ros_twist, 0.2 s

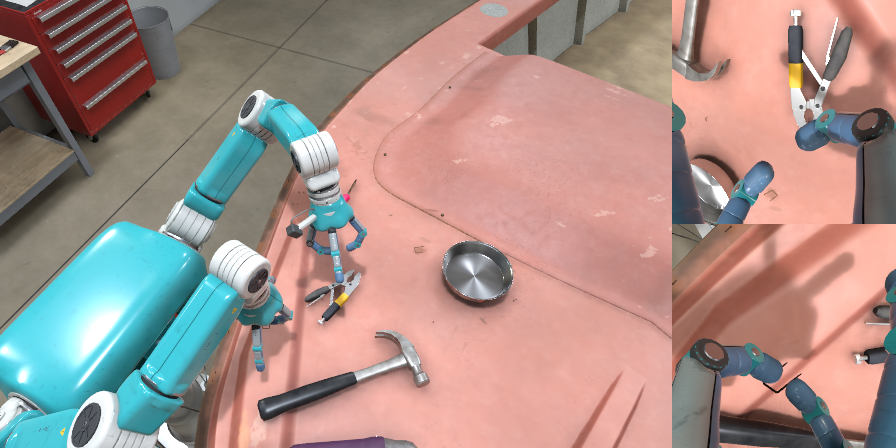R 361 93 1382, 1 10 -99, 92 38 5, 9, tips 0 -11 111, 84 0 117, 0 11 111, -85 0 117. L 432 269 1426, 33 -19 -93, -86 -48 -20, 26, tips 0 19 111, 95 0 110, 0 -19 111, -92 0 112. Camera 641 -200 2170, -26 56 -79, 91 42 0

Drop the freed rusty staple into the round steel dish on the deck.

right_twist: {linear: {x: 0.008, y: -0.009, z: -0.121}, angular: {x: -0.28, y: 0.07, z: -0.12}}
right_gripper: {position: 0.000}
right_thumb: {thumb_x: 0.000, thumb_y: 0.000, thumb_z: 0.000}
right_index: {index_x: 0.000, index_y: 0.000, index_z: 0.000}
right_middle: {middle_x: 0.000, middle_y: 0.000, middle_z: 0.000}
right_ring: {ring_x: 0.000, ring_y: 0.000, ring_z: 0.000}
left_twist: {linear: {x: -0.080, y: 0.053, z: -0.035}, angular: {x: 0.37, y: 0.57, z: -0.18}}
left_gripper: {position: 0.026}
left_thumb: {thumb_x: 0.000, thumb_y: 0.000, thumb_z: 0.000}
left_index: {index_x: 0.000, index_y: 0.000, index_z: 0.000}
left_middle: {middle_x: 0.000, middle_y: 0.000, middle_z: 0.000}
left_ring: {ring_x: 0.000, ring_y: 0.000, ring_z: 0.000}
